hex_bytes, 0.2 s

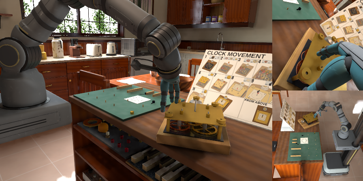R 102 196 576, 0 100 0, 49 0 87, 81, tips 13 -10 103, 20 88 104, 6 89 105. Base. Camera 323, 0 26 97, 100 -1 0

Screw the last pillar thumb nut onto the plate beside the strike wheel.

7FE8067FC8008007C700080083A8047FB7C180B8007DE800800800800
